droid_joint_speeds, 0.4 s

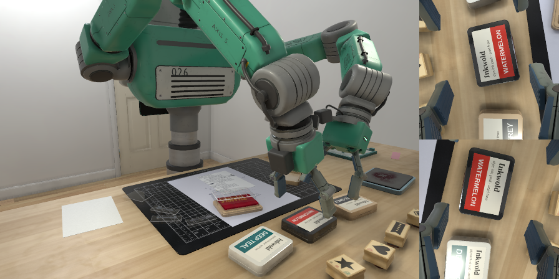R joints 121 -7 12 75 19 -44 -96, 599 -89 825, -2 34 -94, 100 6 0, 83. L joints 102 12 60 74 -50 -45 -43, 593 -5 829, 3 -47 -88, -100 -7 0, 83. Torso joints 232. Base. Camera 869 -476 1042, -80 55 -23, 56 83 0

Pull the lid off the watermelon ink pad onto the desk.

[-0.16, -0.06, 0.04, 0.00, 0.00, 0.19, 0.01, 0.28, -0.12, -0.11, -0.07, -0.05, -0.03, 0.15, 0.02, 0.28, 0.000, 0.000, 0.000, 0.000]
